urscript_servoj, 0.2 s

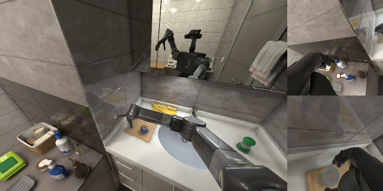R joints 65 24 -73 80 36 -69 57, 598 -94 58, 0 0 -100, 100 1 0, 59, tips 15 10 124, 24 83 125, 6 84 125, -10 40 66, -21 39 60. L joints 18 131 32 123 126 -75 47, 276 246 479, 0 0 -100, -100 0 0, 96, tips 15 12 123, 21 -106 124, 4 -106 125, -13 -107 122, -28 -104 102. Torso joints 351. Base. Head -18 31. Camera 81 -27 616, 81 -27 -52, -32 -95 0
servoj([1.1326, 0.4154, -1.2732, 1.3897, 0.6245, -1.2063, 0.9914]) # right
rq_move(99) # right
set_thumb([0.015, 0.010, 0.124]) # right
set_index([0.024, 0.083, 0.125]) # right
set_middle([0.006, 0.084, 0.125]) # right
set_ring([-0.010, 0.040, 0.066]) # right
set_little([-0.021, 0.039, 0.060]) # right
servoj([0.3207, 2.2803, 0.5568, 2.1521, 2.2019, -1.3141, 0.8184]) # left
rq_move(0) # left
set_thumb([0.015, 0.012, 0.123]) # left
set_index([0.021, -0.106, 0.124]) # left
set_middle([0.004, -0.106, 0.125]) # left
set_ring([-0.013, -0.107, 0.122]) # left
set_little([-0.028, -0.104, 0.102]) # left
set_torso([0.351])
set_base([0.000, 0.000, 0.0000])
set_head([-0.3207, 0.5381])

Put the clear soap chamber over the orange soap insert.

servoj([1.1119, 0.4104, -1.2782, 1.3723, 0.6061, -1.1810, 0.9958]) # right
set_thumb([0.015, 0.010, 0.125]) # right
set_middle([0.006, 0.084, 0.126]) # right
set_base([0.000, 0.000, 0.0002])
set_head([-0.3185, 0.5373])
